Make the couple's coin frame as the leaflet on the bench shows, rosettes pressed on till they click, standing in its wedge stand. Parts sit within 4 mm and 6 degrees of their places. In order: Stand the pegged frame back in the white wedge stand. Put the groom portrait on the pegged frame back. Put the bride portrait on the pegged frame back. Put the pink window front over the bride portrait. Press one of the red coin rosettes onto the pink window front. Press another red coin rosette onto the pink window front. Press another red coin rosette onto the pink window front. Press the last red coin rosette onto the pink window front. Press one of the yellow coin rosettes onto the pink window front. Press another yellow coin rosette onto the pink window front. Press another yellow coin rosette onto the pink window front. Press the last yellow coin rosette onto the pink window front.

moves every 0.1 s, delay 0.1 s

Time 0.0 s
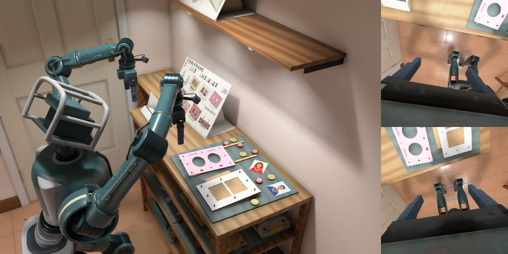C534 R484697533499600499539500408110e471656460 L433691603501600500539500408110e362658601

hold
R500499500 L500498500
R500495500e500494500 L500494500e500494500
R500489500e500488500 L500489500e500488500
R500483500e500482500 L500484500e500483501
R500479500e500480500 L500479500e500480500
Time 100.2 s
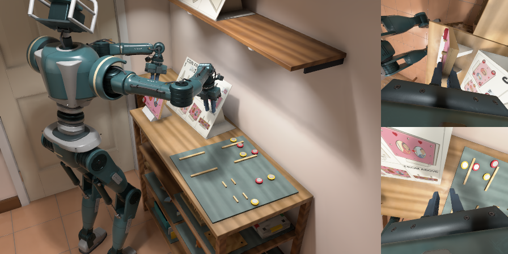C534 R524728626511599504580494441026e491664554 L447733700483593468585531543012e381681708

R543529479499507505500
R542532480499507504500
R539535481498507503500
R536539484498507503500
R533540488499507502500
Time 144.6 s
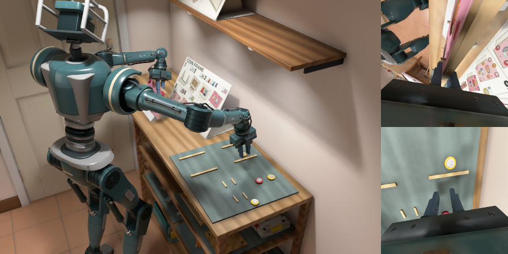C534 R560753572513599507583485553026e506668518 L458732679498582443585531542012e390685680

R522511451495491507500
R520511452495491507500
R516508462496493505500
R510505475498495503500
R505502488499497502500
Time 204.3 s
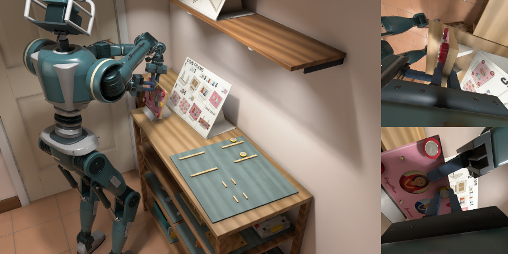C534 R450728690585532543529405515021e449652653 L447733701483593467584531544012e385679698

R507504504
R502503502
R498501500
R495500498
R495500499
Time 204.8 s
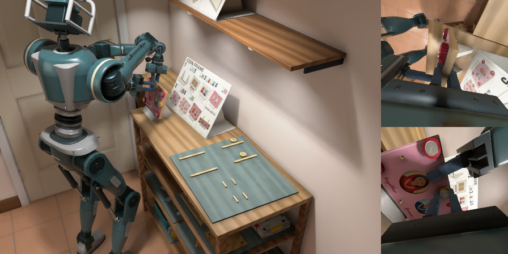C534 R449728690585532542529405514021e449652653 L447733700482593467585531543012e384679699

hold
hold
R497500500
R497500500500499500510
R497500500500499500505
hold
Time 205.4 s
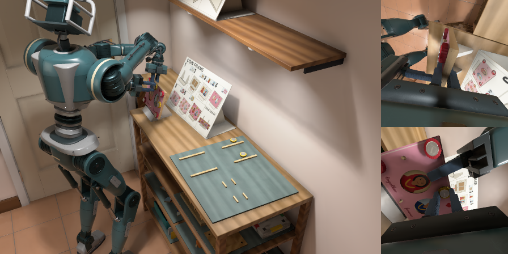C534 R448728690585532542529405514028e449653653 L447733700482593468585531542012e384679698

hold
hold
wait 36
R495499497e494497502
R491499492499501501500e494499502
R490505481499504501500e495507503
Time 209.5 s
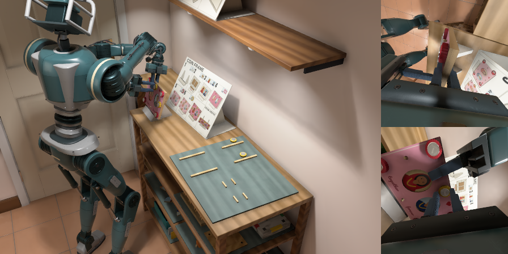C534 R447727689585533542529405515026e448652654 L447733700482593468585532542012e384679698

R493514469499507502500
R498522458499509503500
R505527452498511505500
R513528449498511506500
R519526449498511507500e519513492 Le499505500
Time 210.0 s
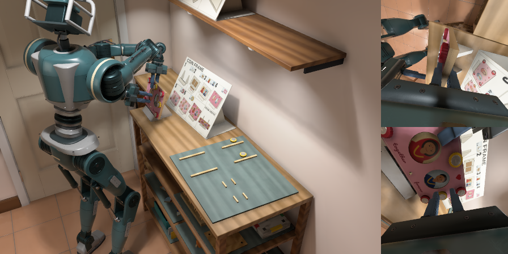C534 R446736669588539529537408512026e450660654 L447733700482593468585532542012e385679698

R527522453498510509500e522497489
R534519457497509510500e530491483
R541515461497507511500e543488472
R545512466498506512500e557494454
R548508471498504512500e569499431
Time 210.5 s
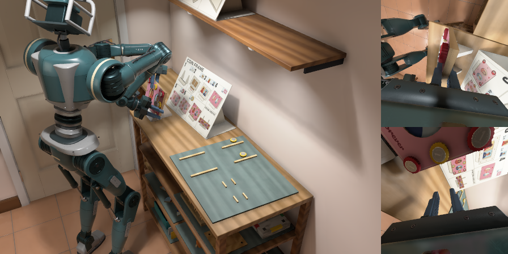C534 R463746646583554514553416509026e465661646 L447733700482593468585532542012e384679698

R549506475498503512500e566499415
R550503478498501512500e554494404
R550502480498500512500e538493400
R551502481498500512500e524496396
R552501482499499513500e508503398
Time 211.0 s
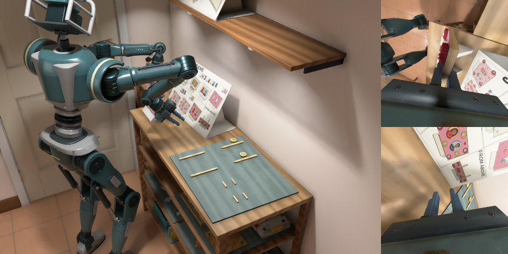C534 R488749634569572509571430510026e495659602 L447733700482593467585532542012e384679698

R552501483499498513500e496509407
R553500483498497513500e488513420
R553500482497496513500e485514438
R552501481497495514500e486512455
R552502479497494514500e488510470
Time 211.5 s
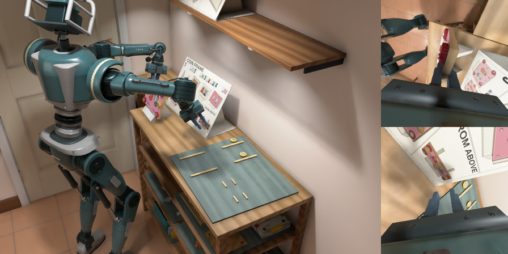C534 R516749625550586509585450515026e494663558 L447733700482593468585532542012e384679698

R551502478497494514500e493506484 Le498506500
R549504476496493514500
R547507473496492515500
R543509471496491515500
R542510466495491515500
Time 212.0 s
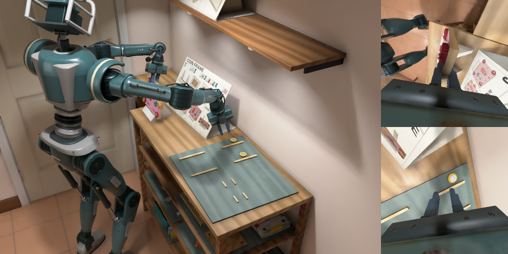C534 R542751613524597508592474528026e491666551 L447733700482593468585532542012e384680698

R537513462494491514500
R531515461495491513500
R523514465496492510500
R514511475497494506500
R507506487498497503500
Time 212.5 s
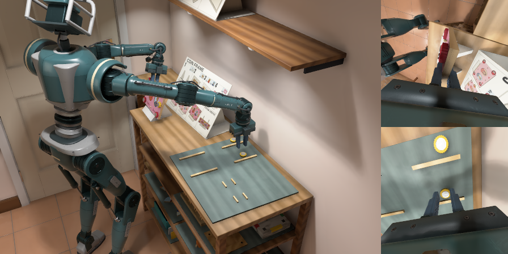C534 R558757595502600502590498543026e495670564 L447733700482593468585532542012e384680698

R503503495
hold
hold
hold
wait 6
R501503500
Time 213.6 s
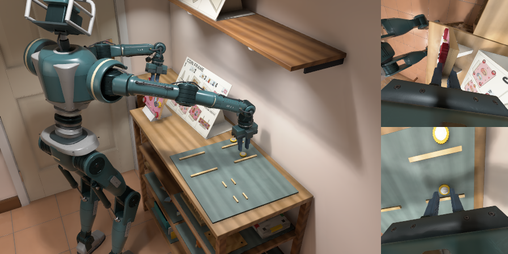C534 R559758592500600500590500545026e496672567 L447733700482593468585532542012e384680698

R501507499
R501511498
R501513498500501500500
R501512499
R500510500
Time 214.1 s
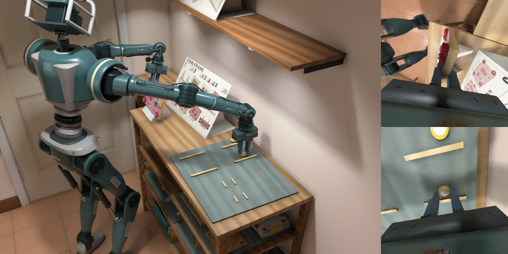C534 R559763591500600500590500544026e496674568 L447733700482593468585532542012e384680698

R500507500
R501504501
R501502501
hold
hold
R500502501500500500473
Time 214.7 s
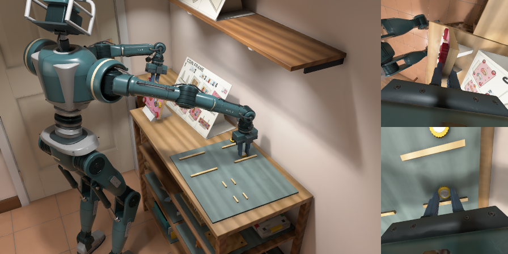C534 R559765591500600500590500544026e496676570 L447733700482593468585532542012e385680698

hold
hold
hold
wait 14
R500495501
R498487503500501500500
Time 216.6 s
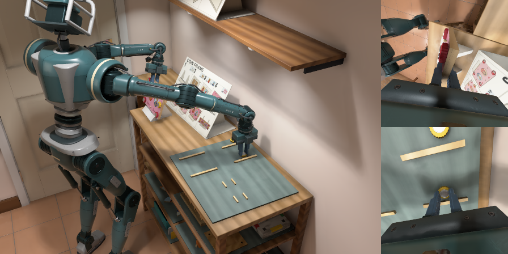C534 R559765591500600500590500544021e496676570 L447733700482593468585532542012e385680698

R491482512501503498500
R481482522502506495500e496477473
R471484532503509492500
R464486538504511491500
R461488538504511491500
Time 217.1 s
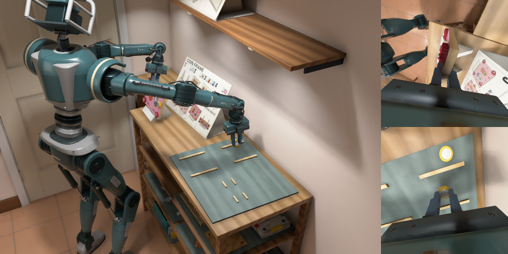C534 R550756602509600503593490534021e494667559 L447733700482593468585532542012e384679698

R459488537503510491500
R457488535503509490500
R455488533502509489500
R455489531502509489500
R453489530502509489500
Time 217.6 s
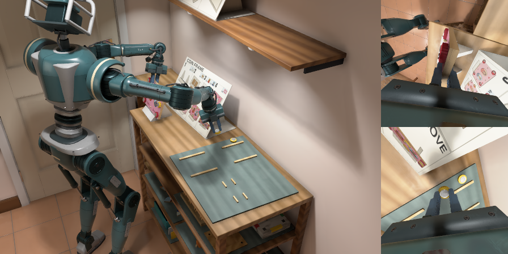C534 R527749619529596505594471517021e491666551 L447733700482593468585532542012e385679698

R453490528502508489500e509497519
R452490526501507489500e511496528
R452491524501506489500e511497538
R449492523501505488500e512498549
R450492522500504488500
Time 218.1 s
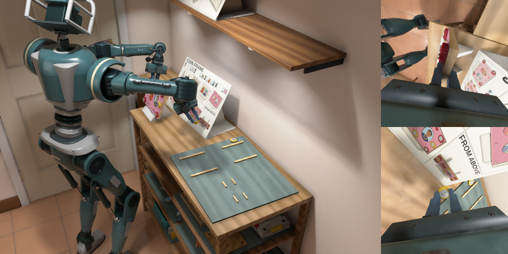C534 R501743632548587503587452504021e495665563 L447733700482593468585532542012e385679698

R449493521500503488500
R448495521500502488500
R449496521500501488500e490515580
R449497522500499487500e481515583
R449499524500498487500e468511587
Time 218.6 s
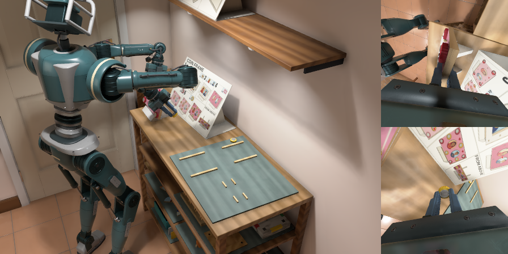C534 R474740642567574502574433501021e496669598 L447733700482593468585532542012e384679698

R450502526500496487500e454506587
R451505528500494486500e442501583
R453508532501491486500e432498574
R456511537502488486500e429501560
R464515541502486487500e436508542
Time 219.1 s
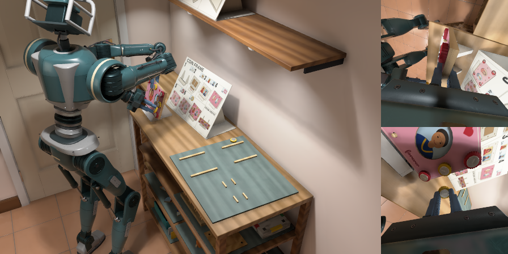C534 R449742656583555511554416507021e470672641 L447733700482593468585532542012e384679698

R471519544502485488500e445513528
R480522546503484489500
R487522545503484491500e469517509
R494518537502486494500e484519502
R498513526501490496500e496516498
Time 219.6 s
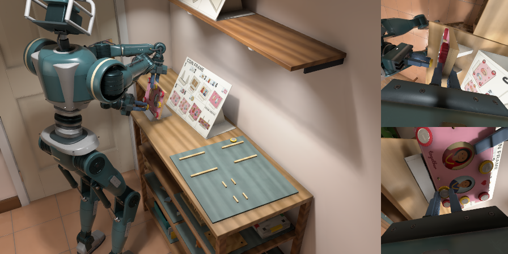C534 R436752679586535536533406514021e443678655 L447733700482593467585532542012e385679698

R500508514e502511497
R501503505500498500500
hold
hold
hold
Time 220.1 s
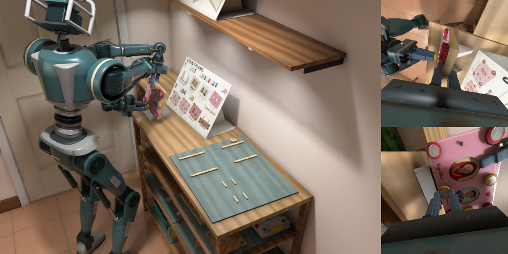C534 R436754684585533542529406515021e442683655 L447733700482593468585532542012e384679698

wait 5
R503502501
R505503502e506504497
R507504503e509507495
R508504503500499500500e509506495
R507503503
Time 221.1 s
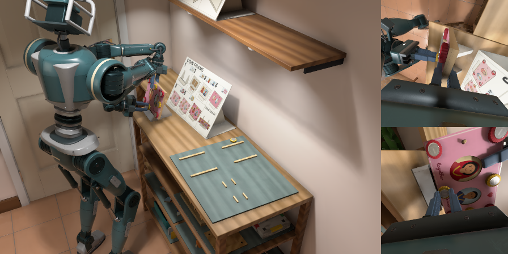C534 R438755684585533542529406515021e444684653 L447733700482593468585532542012e384679698

R505503503
hold
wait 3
R502502501
R505503502
R509504504
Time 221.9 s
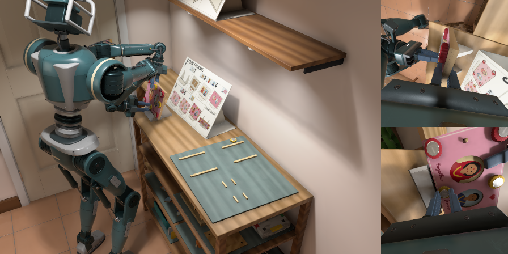C534 R440756685584533543529405515021e446685653 L447733700482593468585531542012e384679698

R513505506
R514506507
R513506506e509505495
R512507506e511506494
R511506505e510506494
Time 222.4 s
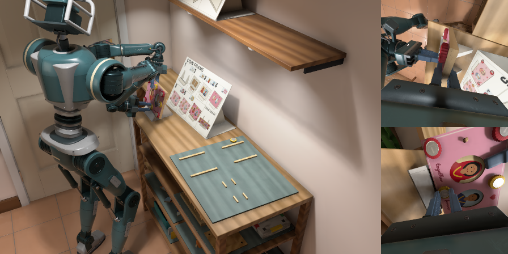C534 R441756686584532543528405515021e447686652 L447733701483593468585530543012e384679698

R507505503
R502503501
R497501498
R494500497
R493499497
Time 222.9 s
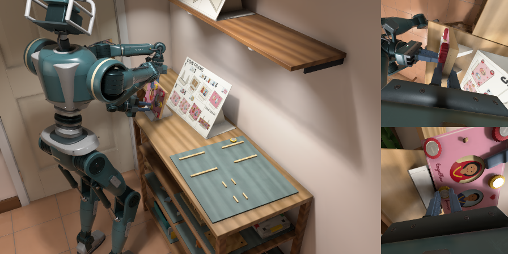C534 R441756686584532543529405515021e449687651 L447733701483593468585531542012e384679698

hold
R496500498
hold
hold
R497500498500500500510
R497500498500500500505
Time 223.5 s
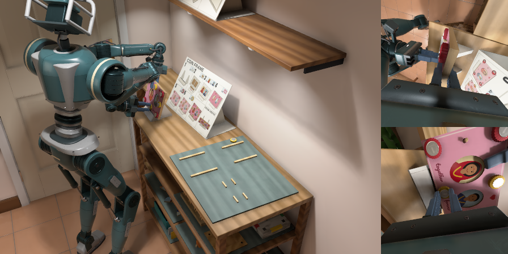C534 R440756685584533543529406515022e449687651 L447733700481593468585532542012e384679698

hold
hold
hold
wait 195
R495498498
R491496494499501501500e495498503
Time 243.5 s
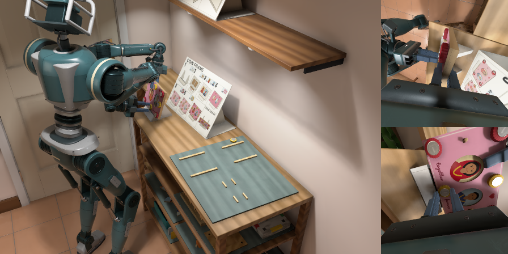C534 R439756685584533543529406515026e448688651 L447733700482593468585532542012e384679698

R489494485500505502500e488490508
R492491476500510504500e485481511
R500490467500514506500e496478507
R511490460499516509500e514481499
R524491457499515512500e533480490
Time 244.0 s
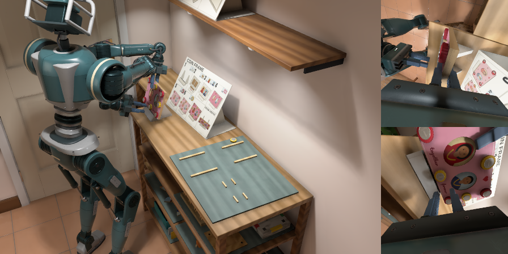C534 R436751673587539530538408510026e444681654 L447733700482593468585532542012e385679698

R533492457500513513500e541473485
R541493460500511513500e547468478
R544495463499510513500e551471469
R546496467499508514500e557475456 Le499505500
R548497469500506514500 Le498501501
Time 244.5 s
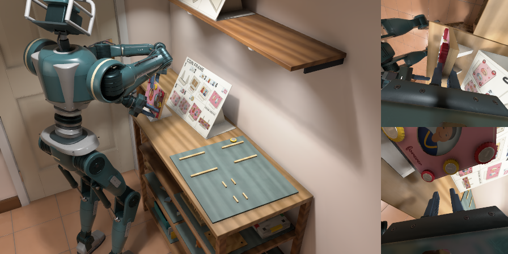C534 R455748652580559512559419502026e466668645 L447733700482593468585532542012e384679698

R549498471500504513500e553477434
R548499474500503513500e550487418
R548500475500503513500e544498402
R550500476500502513500e531504393
R550501477500501513500e514509395
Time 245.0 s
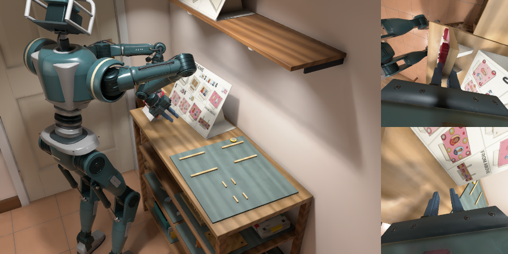C534 R480747638564577507577436497026e494659607 L447733700482593468585532542012e384679698

R552501478500500513500e500512401
R552502479500499513500e490516416
R552503480499499513500e486515433
R552504481499498513500e486511455 Le499504500
R552505483499497513500e490505472
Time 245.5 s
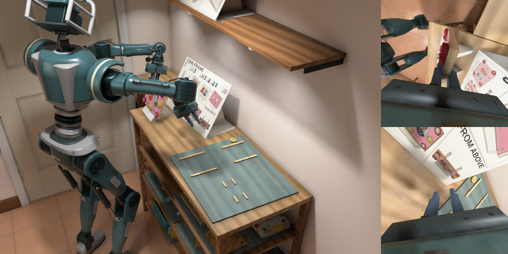C534 R507747628544590507590456498026e494664560 L447733700482593468585532542012e384679698

R552506484498497514500e495500489
R552507487498496514500e501499503
R551510488497494514500e506500515
R550512490496493514500e509501527
R545514494496492514500
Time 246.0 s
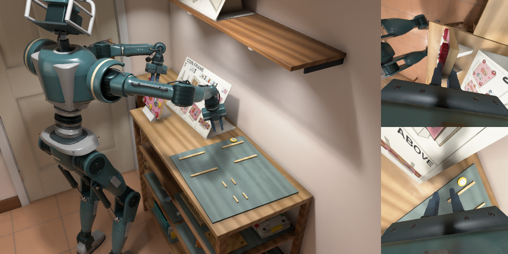C534 R534751621519598505598480506026e493665555 L447733700482593468585532542012e384679698

R540515498496492513500
R530514500497492510500
R520512503497493506500
R511509502498495503500
hold
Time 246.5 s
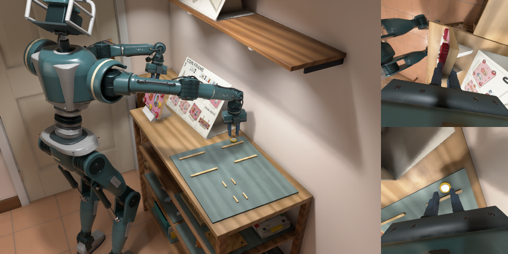C534 R550758620501600500598499520026e497670576 L447733700482593468585532542012e384679698

R502501500500500500500
hold
hold
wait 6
R500502501
R500504501
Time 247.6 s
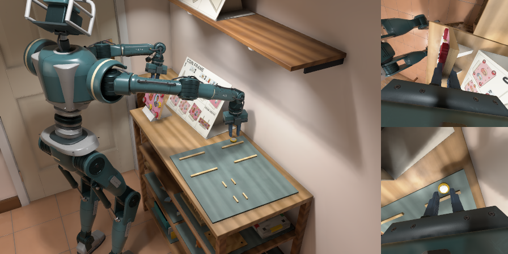C534 R551759620500600500598500521026e497672578 L447733700482593468585532542012e384679698

R499507501
R499511501500500501500
R499513501
R500512501
R500510501
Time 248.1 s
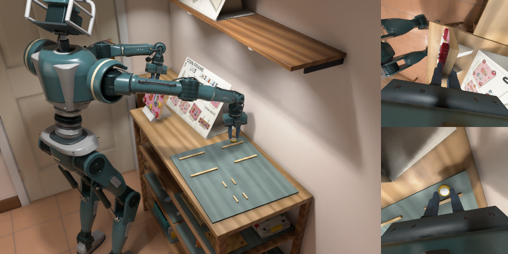C534 R550763621499600500598500520026e497674580 L447733700482593468585532542012e384679698

R500507501
R500505501
hold
hold
R501504500500500500474
hold
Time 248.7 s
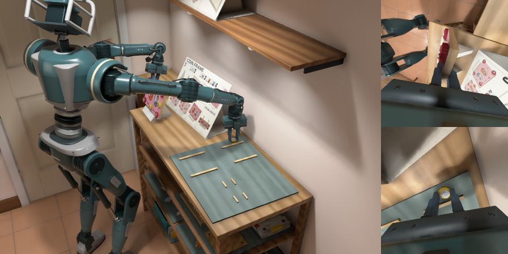C534 R550765621500600500598500520026e497675581 L447733700482593468585532542012e385679698

hold
hold
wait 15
R500495500
R498486500499501500500
R491472501500503499500
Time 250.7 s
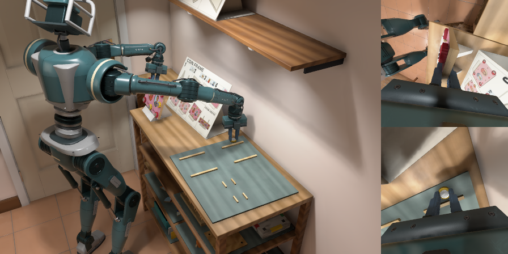C534 R550764621500600500598500520021e497675580 L447733700482593468585532542012e384679698

R481464502501506499500
R471459504502508498500e496475461
R465460507502510497500e492481463
R460461511502510496500e490486466
R458464513502510496500
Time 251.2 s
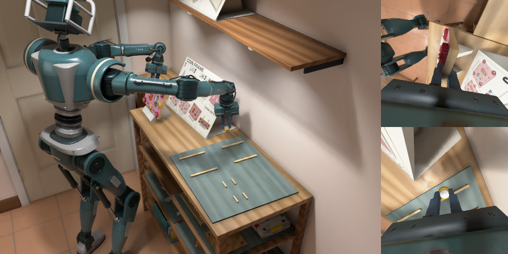C534 R539746622504600503599496509021e495664564 L447733700482593468585532542012e384679698

R456467515502510496500
R455469518503510495500
R454473521503509495500
R453476523503508494500
R452478526504508494500
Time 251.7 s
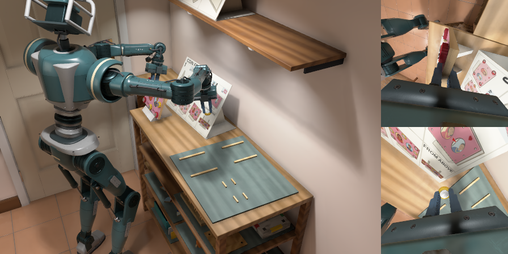C534 R515728630514599506599486491021e492662554 L447733700482593468585532542012e384679698

R453482527504508494500e506488519
R453485528504508493500
R454487529505507492500
R453490531505507493500
R453492532506507493500
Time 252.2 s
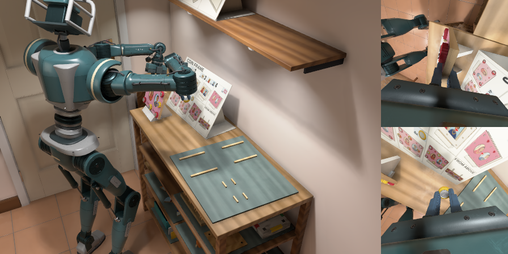C534 R490718643529595511594474476021e495656566 L447733700482593468585532542012e384679698

R452494534506507492500e501483566
R454496535506506491500e495484572
R455499536507506491500e487488576
R456502537508506491500e478493577
R456505538508505490500
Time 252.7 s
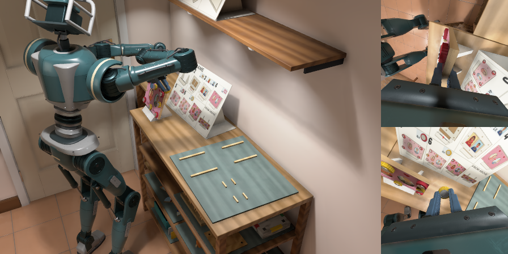C534 R465715660545588516585464462021e494649601 L447733700482593468585532542012e384679698

R458506539508504489500
R459510540509504489500e454506569
R460513541510504488500e445501564
R463517542511503487500e440507557
R467521542512502486500e441516547
